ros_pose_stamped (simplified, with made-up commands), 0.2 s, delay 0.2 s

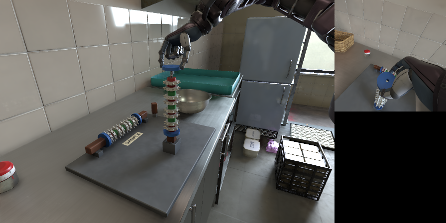R 476 -71 289, 3 45 -89, 100 -7 0, 31, tips 13 9 104, 13 68 105, 5 38 52, -8 36 47, -18 35 42. Base. Camera 284 401 372, 37 -84 -40, -92 -40 -1
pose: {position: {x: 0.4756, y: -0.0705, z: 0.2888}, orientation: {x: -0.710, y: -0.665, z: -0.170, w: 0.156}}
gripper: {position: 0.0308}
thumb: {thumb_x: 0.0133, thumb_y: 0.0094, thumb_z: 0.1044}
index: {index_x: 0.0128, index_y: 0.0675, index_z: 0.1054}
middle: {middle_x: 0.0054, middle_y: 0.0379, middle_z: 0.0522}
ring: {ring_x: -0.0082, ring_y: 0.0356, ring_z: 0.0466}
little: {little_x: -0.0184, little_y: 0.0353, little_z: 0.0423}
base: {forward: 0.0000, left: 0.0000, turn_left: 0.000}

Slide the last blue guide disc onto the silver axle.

pose: {position: {x: 0.4756, y: -0.0707, z: 0.2791}, orientation: {x: -0.710, y: -0.665, z: -0.170, w: 0.157}}
gripper: {position: 0.0156}
thumb: {thumb_x: 0.0143, thumb_y: 0.0255, thumb_z: 0.1023}
index: {index_x: 0.0137, index_y: 0.0519, index_z: 0.1033}
middle: {middle_x: 0.0054, middle_y: 0.0380, middle_z: 0.0522}
ring: {ring_x: -0.0082, ring_y: 0.0358, ring_z: 0.0464}
little: {little_x: -0.0181, little_y: 0.0354, little_z: 0.0423}
base: {forward: 0.0001, left: 0.0002, turn_left: 0.000}
